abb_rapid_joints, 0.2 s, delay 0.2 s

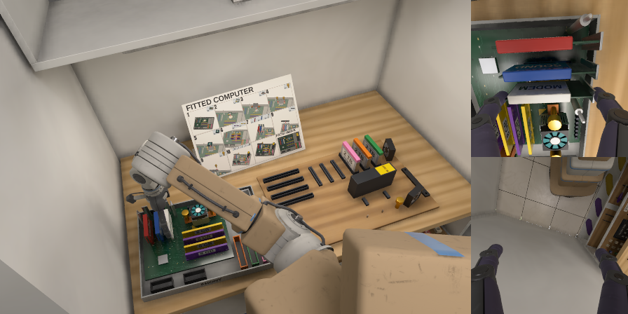R joints 153 3 -146 69 -85 72 35, 404 -242 380, 0 0 -100, 0 100 0, 126, tips 0 -74 146, 0 74 147. L joints 44 137 -115 89 -28 33 -55, -131 687 82, 0 1 -100, 33 94 1, 117, tips 0 67 147, 0 -67 147. Torso joints 479. Base. Camera -198 0 1006, 31 61 -73, 84 -53 -9
T_ROB_R: MoveAbsJ [152.5,3.4,-146.0,68.6,-84.8,71.7,34.9], vmax, fine, tool0;
T_ROB_R: g_MoveTo 126.1;
T_ROB_R: Set_thumb [0.0,-74.4,146.1];
T_ROB_R: Set_index [0.0,73.6,146.7];
T_ROB_L: MoveAbsJ [44.0,136.6,-115.3,88.8,-27.6,33.1,-55.0], vmax, fine, tool0;
T_ROB_L: g_MoveTo 117.1;
T_ROB_L: Set_thumb [0.0,66.8,146.9];
T_ROB_L: Set_index [0.0,-66.8,146.9];
Set_torso [479.3];
Set_base [0.0,0.0,0.0];

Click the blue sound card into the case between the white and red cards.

T_ROB_L: MoveAbsJ [43.8,136.7,-115.1,88.9,-27.7,33.1,-54.9], vmax, fine, tool0;
T_ROB_L: g_MoveTo 126.1;
T_ROB_L: Set_thumb [0.0,78.1,144.5];
T_ROB_L: Set_index [0.0,-78.5,144.5];
